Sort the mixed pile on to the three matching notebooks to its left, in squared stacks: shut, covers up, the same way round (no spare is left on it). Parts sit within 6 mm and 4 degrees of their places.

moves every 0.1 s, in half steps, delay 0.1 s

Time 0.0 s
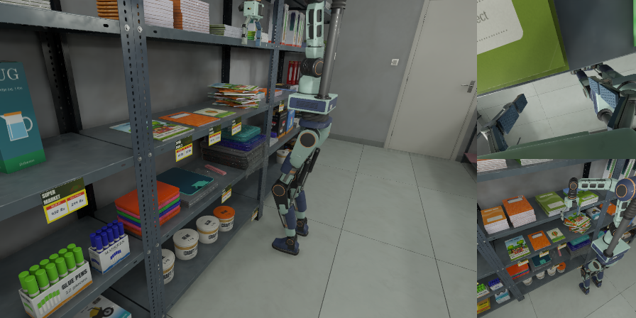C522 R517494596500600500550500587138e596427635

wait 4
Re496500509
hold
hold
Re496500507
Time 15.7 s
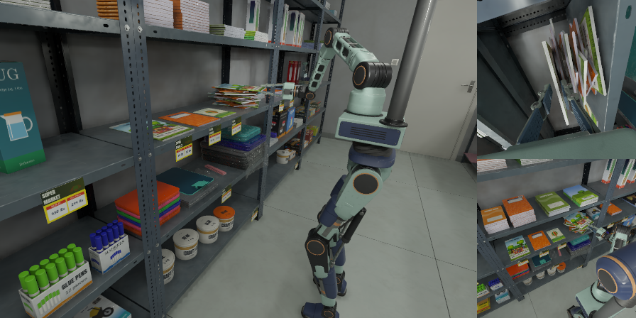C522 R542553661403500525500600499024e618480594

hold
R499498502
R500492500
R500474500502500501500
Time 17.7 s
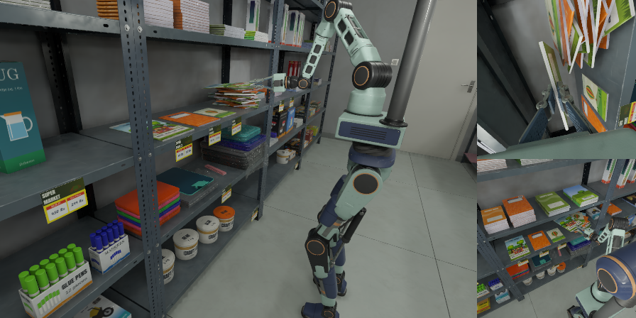C522 R523541623406514531513599496007e608450569

R455486402499500494500
R456488403498498496500
R453490404497498498500
R453492401498500499500
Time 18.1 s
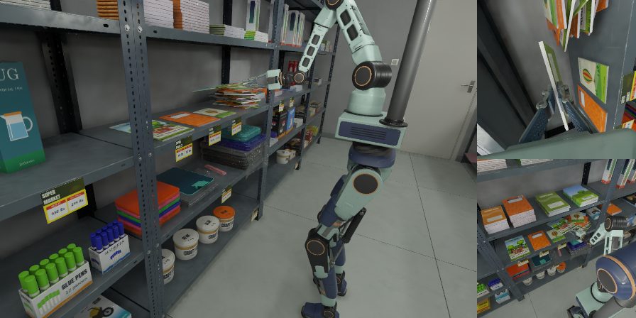C522 R513538602408520533519598494007e604442556

R455494402500500500500
R453496401499500502500e460490452
R453498404e461494455
R455502402501500503500e461502464
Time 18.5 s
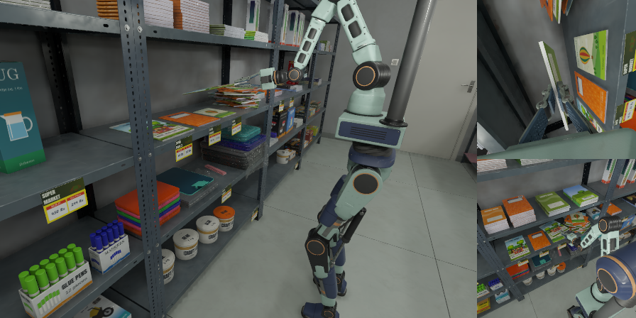C522 R502538581409522534521598492007e596440545

R455502402501502506500e455508470
R455504402501502506500e451514472
R453508401502502508500e444520472
R455508402502500508500e442528471
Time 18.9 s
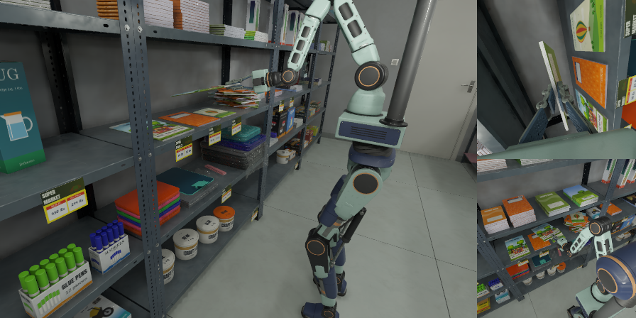C522 R492539559410521538519598492007e585443537

R455510405502500508500e442532471
R455510405503502509500e437540468
R455514405505502511500e434544466
R455514405504500512500e434552458
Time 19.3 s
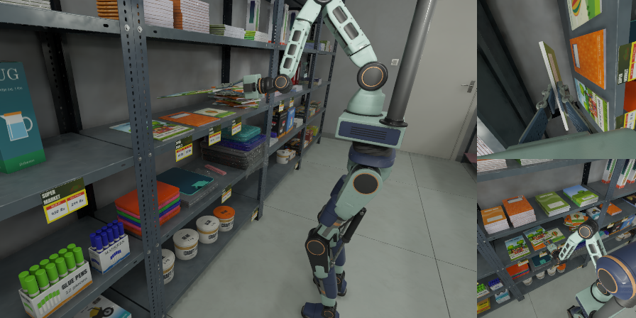C522 R482542538410515541514599494007e572451529

R453514404504500512500e437554453
R455514402504502512500e442558450
R455514405504502512500e448560448
R455516405505502511500e453562445
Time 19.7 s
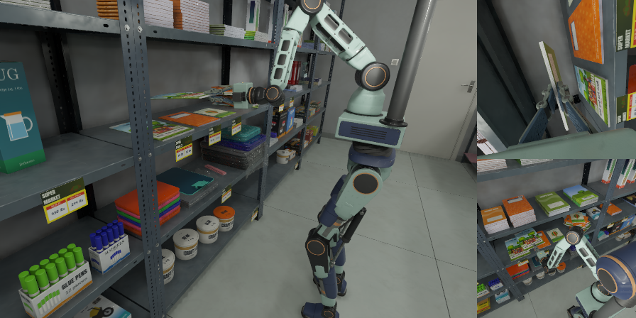C522 R472545517410507544506600497007e559464518

R455514405505502511500e458562441
R456514401505500511500e464566435
R461514411505500511500e472562438
R476508446e483540460
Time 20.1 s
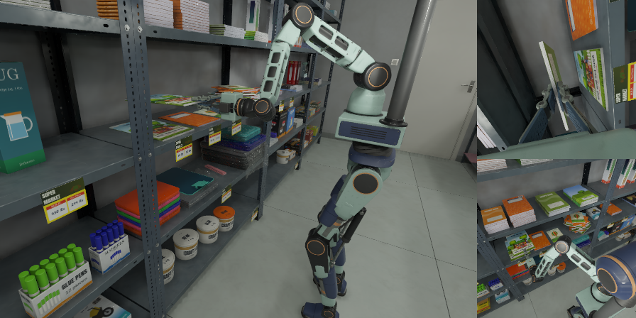C522 R462549496411500546500600500007e551478504

Re495514489
hold
hold
R498498499502502504500
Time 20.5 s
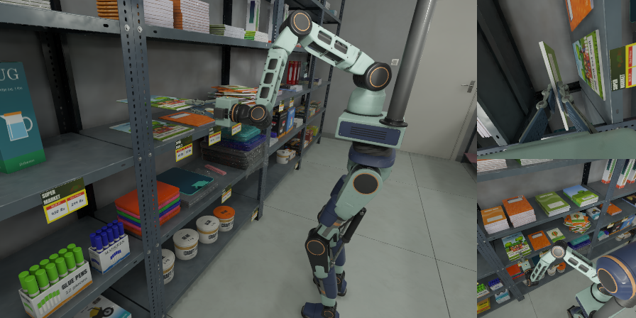C522 R461550492411499546499600500007e551479503

hold
R499522502
R498562503
R496594502
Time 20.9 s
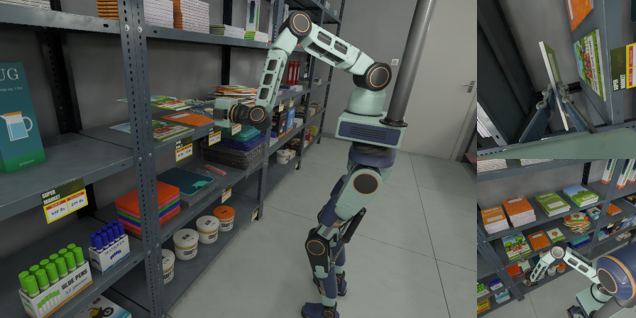C522 R460554492412498547498600501007e549485502

R496604499
R499590502
R502572501
R502544501498500499517
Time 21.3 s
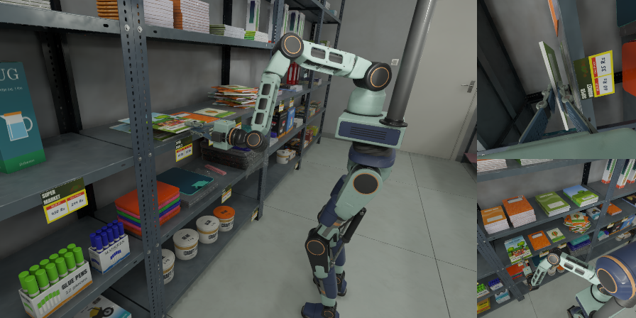C522 R459575492411497546497600501007e545502498

R502520501
hold
hold
hold
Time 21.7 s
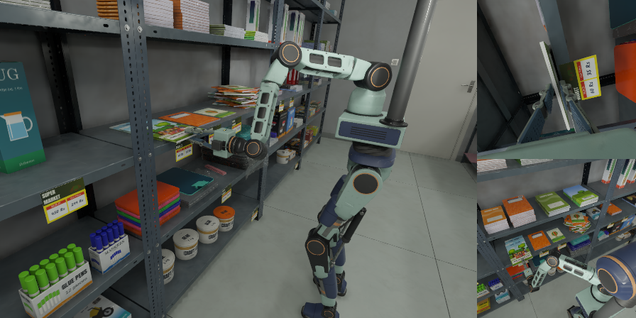C522 R460579492412498547498600501024e544504498

hold
R513500492
R535500480501500498500
R550500471499500497500
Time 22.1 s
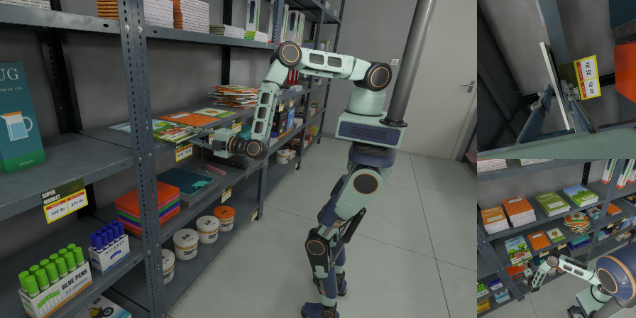C522 R462579491411498546498600501024e545503497

R553500471
R538496479496502492500
R512484493490502479500
R495472504484500470500
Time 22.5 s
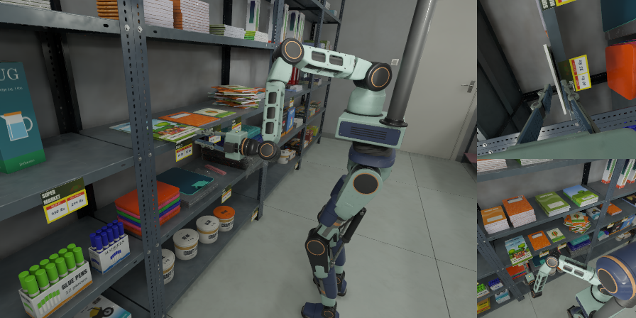C522 R471578485412504547504600498024e546497497

R491470506482500469500
R492478502486500474500
R496490499
hold
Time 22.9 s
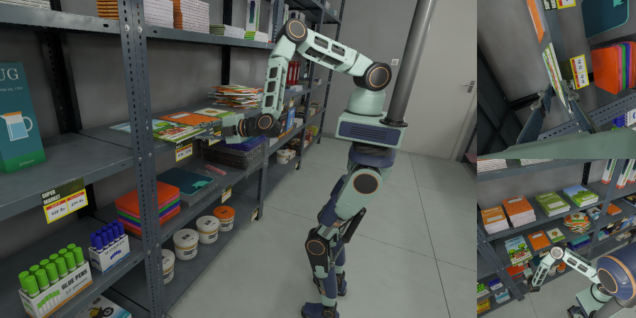C522 R470573487415527545524596487024e549484505

hold
hold
R486498488500496500500
R472498481500492500500
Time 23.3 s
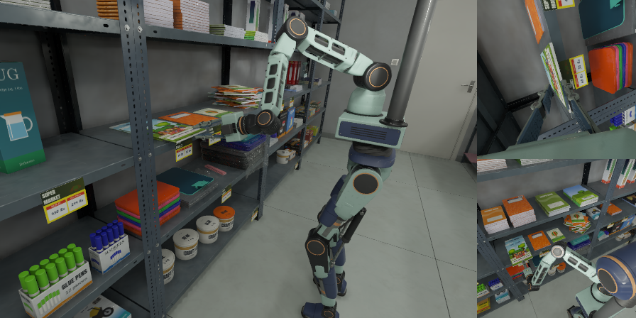C522 R469573486415527545524596487024e548484505

R463498494500496500500
R459500511
R457500522500502500500
R457500524
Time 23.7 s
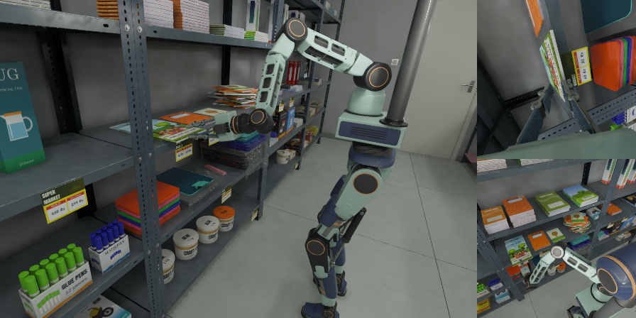C522 R460573487414527544524596488024e548486506

R456500523500502500500
R460498521
R475498512500502500500
hold
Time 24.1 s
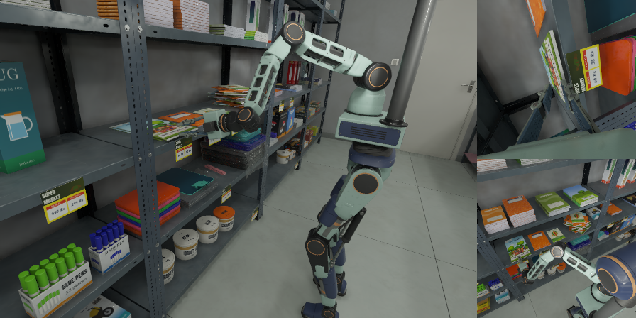C522 R452573491415527545524596488024e547488507

hold
hold
R489500505
R482500509
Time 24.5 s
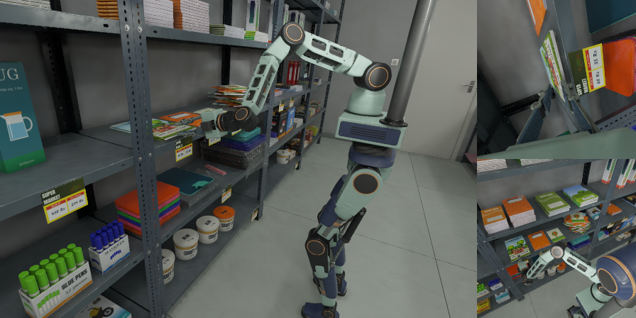C522 R451573491415527545524596487024e547488507

R487500508
R496500502
hold
hold
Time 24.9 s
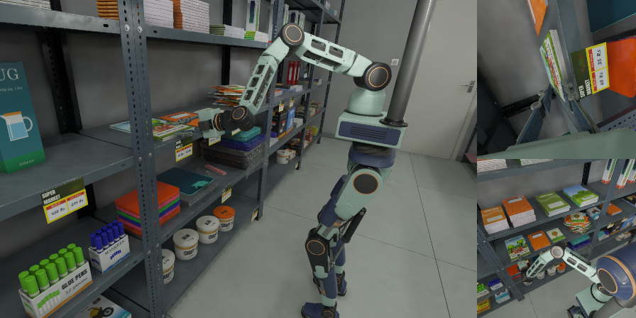C522 R449573492415527545524596487024e547489507

R532486509501500503500
R563472525503500507476
R566470556503502509500
R553480583505504511500
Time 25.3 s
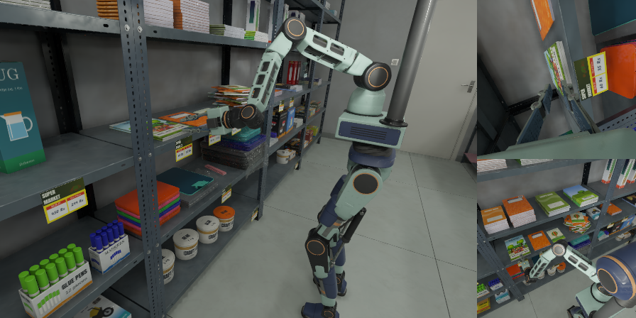C522 R459568498414523546520597489017e549482511

R547486599507504512500e509480547
R548486597507504512500
R550484598507506512500
R548484597508506513500
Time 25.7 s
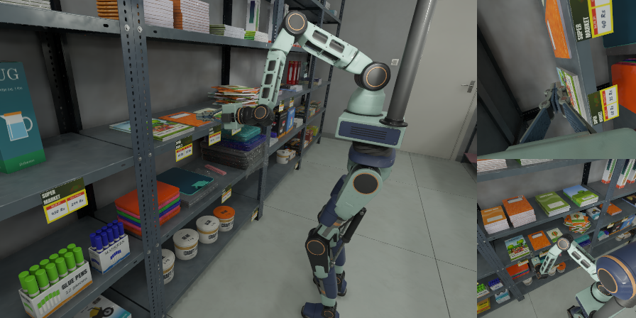C522 R470564519414514548512599493000e552477521

R548484597509504511500
R548482597508504510500
R548482597505504511500
R547482596506504509500
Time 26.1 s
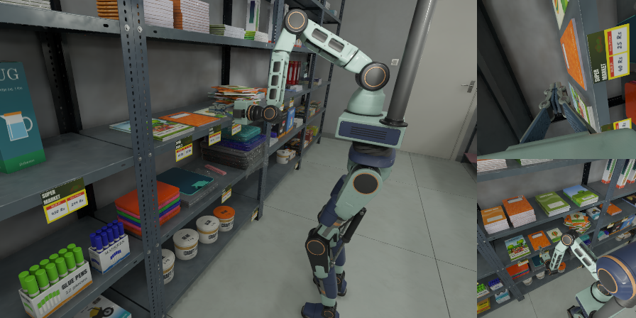C522 R482560543414503551503600498000e555474531

R547480596504504508500
R548480597503504507500
R548480594504504505500
R548478594504504505500
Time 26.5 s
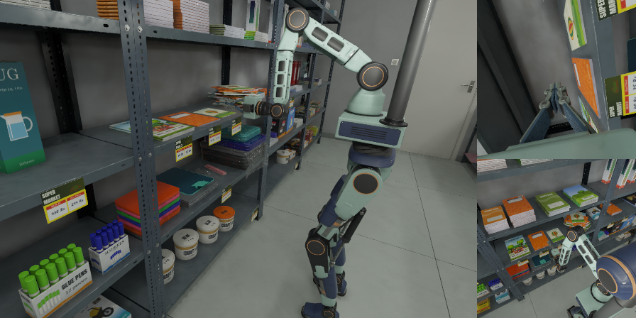C522 R491556561415499552499600501000e560470541

R548478594
R548476594502504501500
R547476592
R547474592500504500500
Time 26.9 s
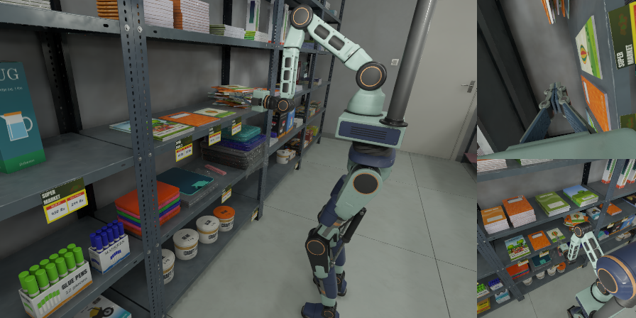C522 R502551582416497554497600502000e568465550

R548472594499504497500
R548472594498504496500
R547472592498504496500e549464516
R547472592496502495500e548466511
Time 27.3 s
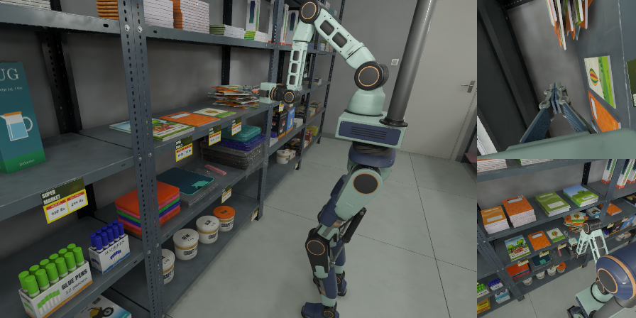C522 R512545603417500556500600500000e579457556

R547470592496502495500
R547468592497504493500
R547468592496504492500
R549468593496504492500
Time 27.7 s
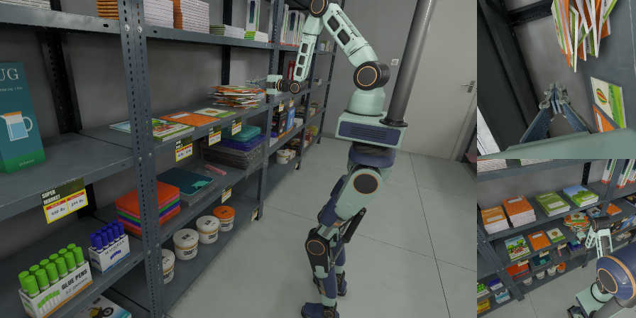C522 R522538623418505557504600497000e591450558

R549470593496504492500
R547470592496502492500
R547468592494502494500
R545472583494504494500e526492508
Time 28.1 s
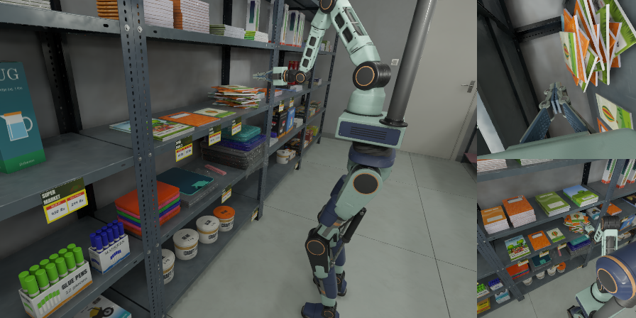C522 R533531644419512558509599493000e601446560

R528482552e511496502
R509494516
hold
hold
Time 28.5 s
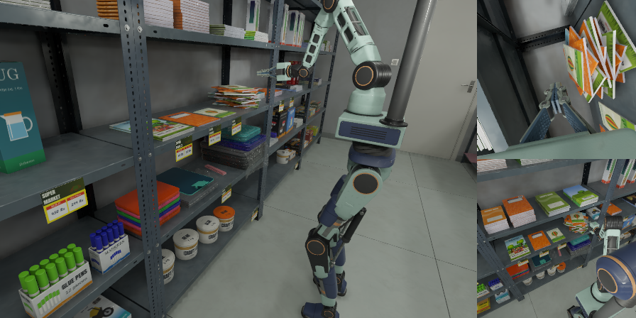C522 R537529650420514559511599492000e602446561

R462514525497504493500
R426530549492506487500
R412540559488508485500
R415538559486510486500
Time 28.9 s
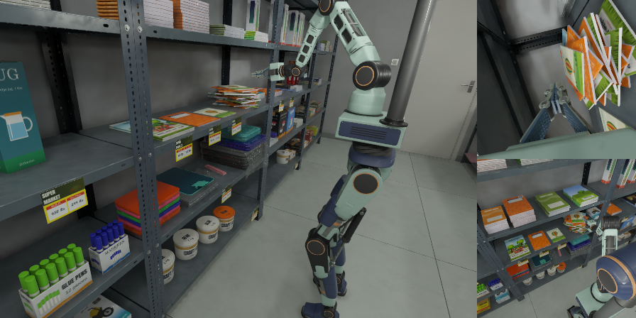C522 R522535661425524561519597485000e596450563

R416536557486510486500
R419536557488508485500e455548518
R417536555488508485500
R423538554487508487500
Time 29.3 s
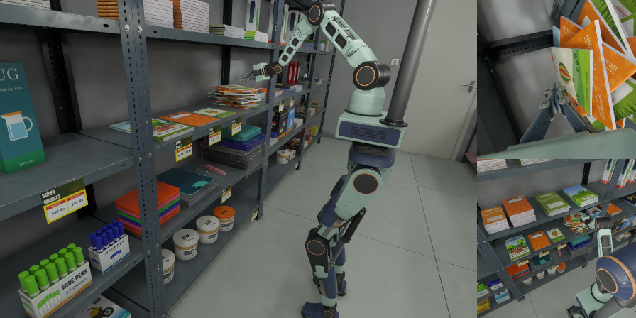C522 R506542672431536562527593476000e587461568

R445544540491506492500
R476546522498504496500
R514530507
R547510502
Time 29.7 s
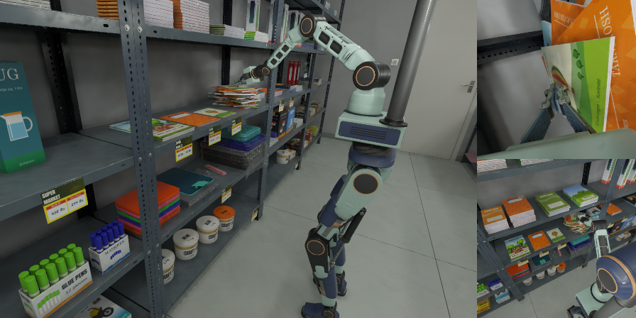C522 R499550677434541562530591472000e584470573

R568508502498502499500
R567508501e525478502
R564508502e525480502
R559508501e526484505
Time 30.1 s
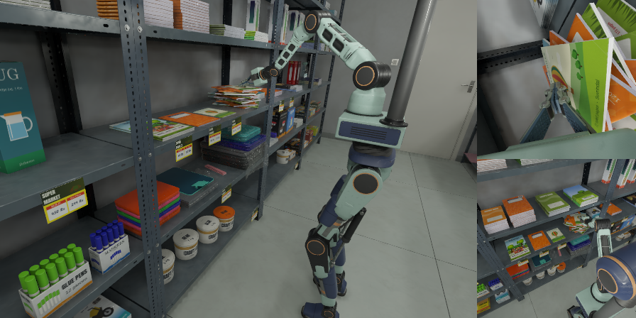C522 R513550678434541563530591472000e590465573

R540508501e517490504
R516508501
hold
hold
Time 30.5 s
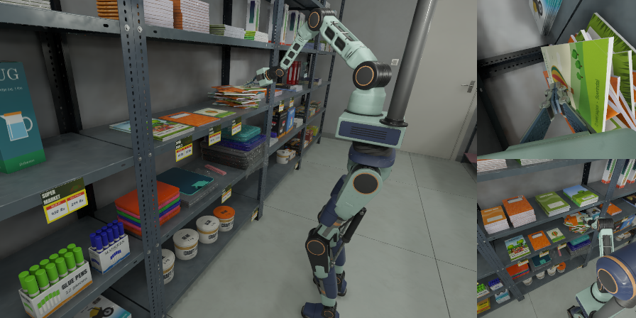C522 R518550678434541563530591471000e592463574

R502492501
R506480494500502500524
R534480474507508507500
R566490455516518516500
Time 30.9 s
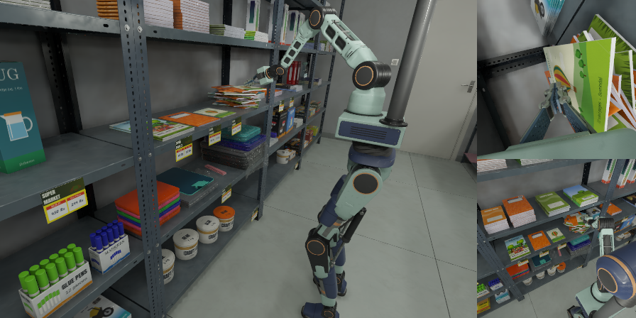C522 R522547676435539565527592472009e592459570

R582494449521524519500
R589498449521526519500e473490468
R588500451524526518500
R579508454525524517500
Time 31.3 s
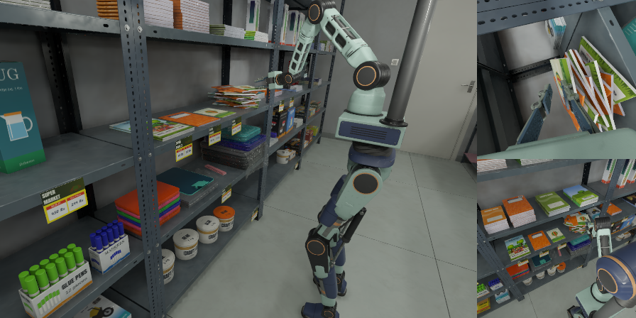C522 R541546664445518581510598484024e587457564

R551536474526516515500
R521558494524508514500
R497546519516504508500
R482516534
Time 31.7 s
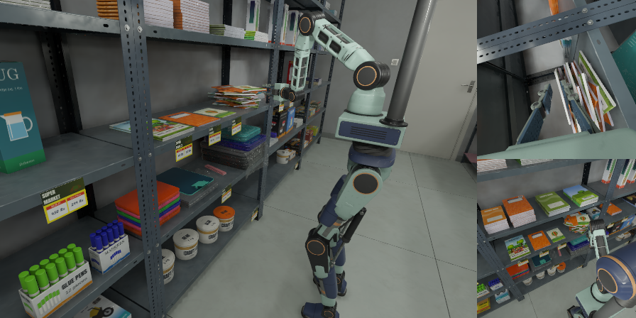C522 R547554663450500587500600500024e580471571

R476500539
R478500540
R485502526
R496500507
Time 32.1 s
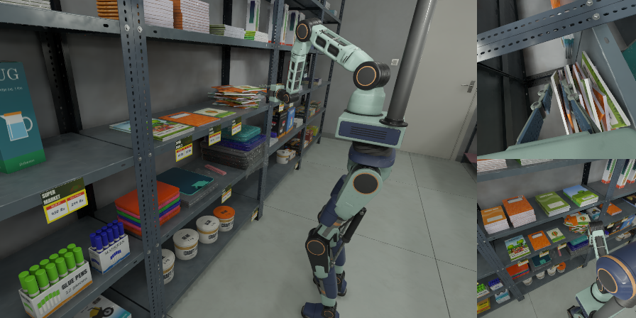C522 R542555671450500587500600500024e580474573

hold
R500500500500500500476
hold
R500502500
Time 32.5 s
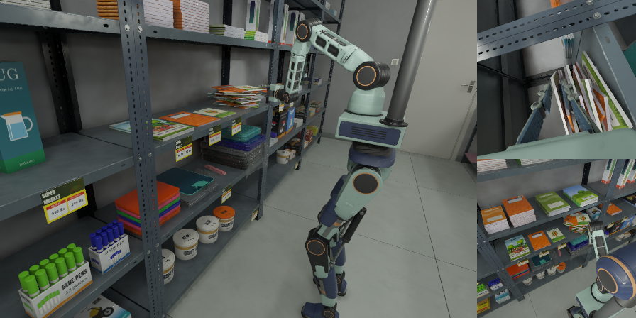C522 R542554671450500587500600500012e580474573

hold
hold
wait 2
R500500500
R500494500
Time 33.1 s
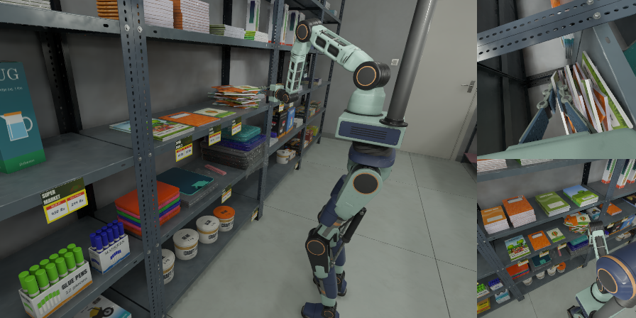C522 R542554671450499587500600501005e580474573

R500476500502500501500
R500460500e503476485
R501470498
R500488500501500503500
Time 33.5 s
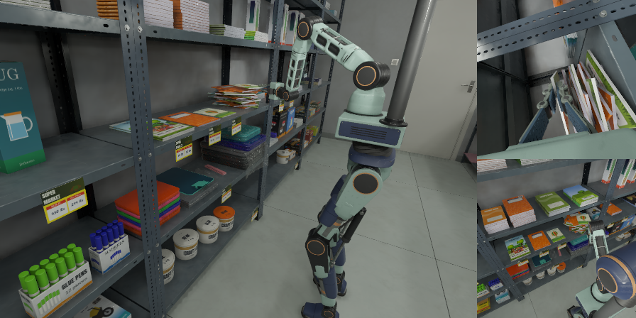C522 R542549671450499587500600501005e581470571

hold
R500500500502500501500
hold
R497500493
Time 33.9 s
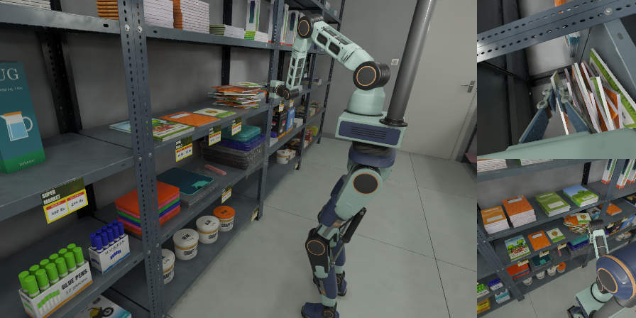C522 R542548670450498587499600502005e581470571

R485498461502494501500
R470496422502486501500
R465494405500484500500
R463496403500484500500
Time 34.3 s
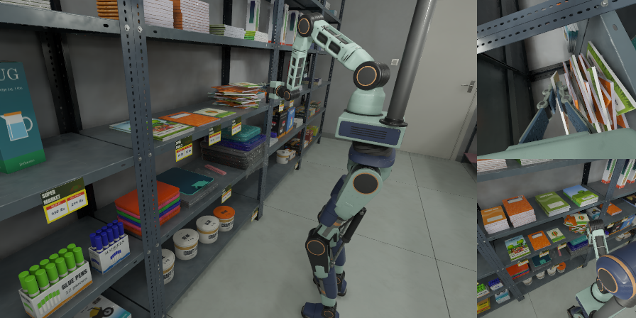C522 R538548659445498583499600502005e580467567

R463498403502484501500e482488469
R465500405501484503500e479492469
R464500406501484503500
R463498403502484501500
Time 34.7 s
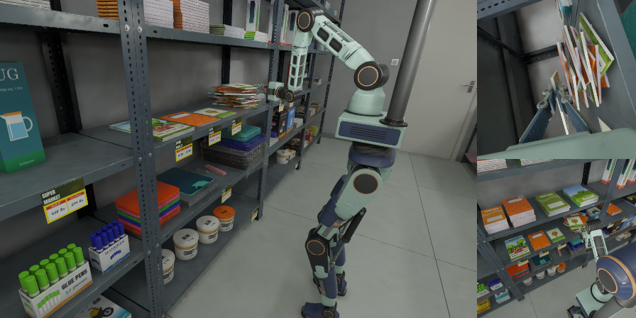C522 R531548638436498577499600501005e576464560

R463500403502484501500
R465500405502484501500
R464500406502484501500
R463500403500484500500e480496465
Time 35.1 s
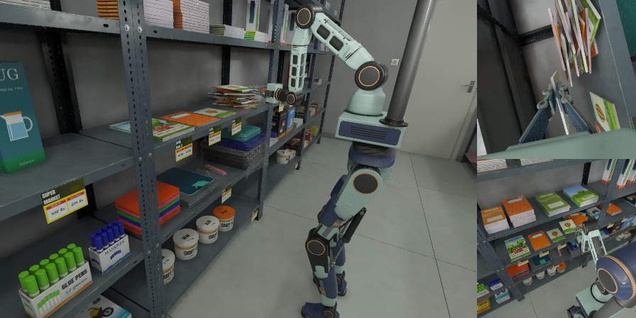C522 R523548617427498569499600502005e573462554

R465508405500486500500e474504466
R468516411499486502500e473514475
R482512452501492503500
R494504484
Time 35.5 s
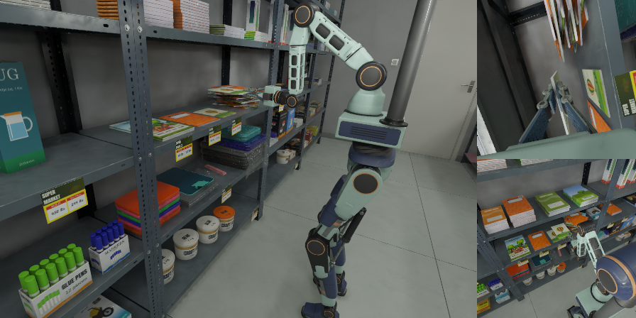C522 R516550598421498561498600501005e568464548

R500500500500498500500
hold
hold
R500544500
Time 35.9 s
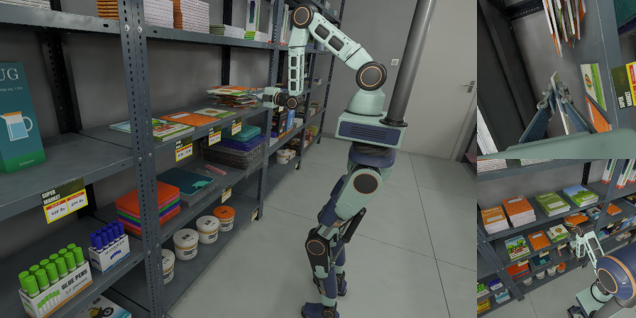C522 R516550597420498560499600501005e568464549

R497588501
R496608502
R500600500500498500500
R501582498e473584516
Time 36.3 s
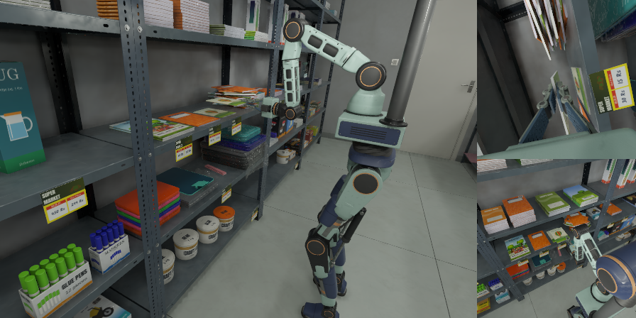C522 R515568597420497560498600502005e559485555

R498562499498498499519e483562508
R498532499e492530502
R503510499
hold
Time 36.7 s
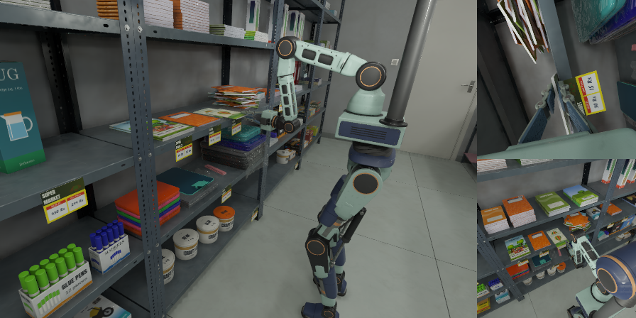C522 R515579597419497559498600502021e557494556

R506500494
R535500473498502499500
R561500452498500496500
R539492456492494490500
